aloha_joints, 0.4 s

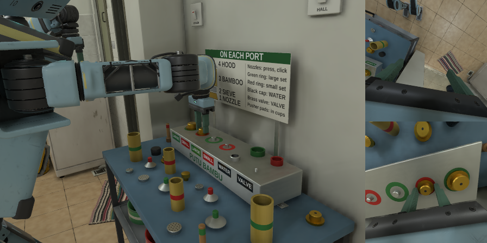R joints 113 21 -98 64 -88 82 -123, 624 -162 107, 0 -1 -100, 25 97 -1, 41. L joints 141 66 -85 124 -64 108 -117, 362 300 347, 0 1 -100, 0 100 1, 110. Torso joints 422. Base. Camera -90 -898 463, 61 73 -30, 75 -66 -7
[2.463, 1.148, -1.478, 2.163, -1.122, 1.879, -2.048, 1.00, 1.969, 0.367, -1.707, 1.109, -1.538, 1.429, -2.150, 0.37, 0.422, 0.000, 0.000, 0.000]

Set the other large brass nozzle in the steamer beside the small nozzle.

[2.463, 1.148, -1.478, 2.163, -1.122, 1.879, -2.047, 1.00, 2.010, 0.408, -1.696, 1.236, -1.529, 1.462, -2.037, 0.37, 0.422, 0.000, 0.000, 0.000]
